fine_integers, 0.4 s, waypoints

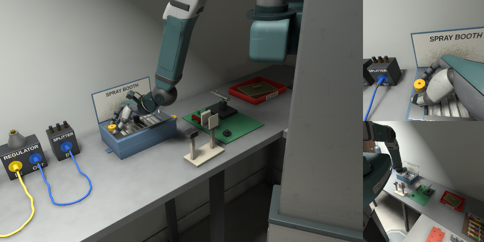R 76 675 87, -48 54 -69, 75 66 0, 31, tips 15 14 125, 15 76 125, 7 44 74. Camera -653 119 590, 80 34 -49, 35 -93 -7
7606,67486,8711,-9705,-21592,-4183,3092,1450,1376,12451,1519,7578,12540,653,4358,7430

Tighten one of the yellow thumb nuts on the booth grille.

7547,67560,8661,-9705,-21625,-4200,2424,1483,2006,12449,1494,7710,12541,654,4360,7443
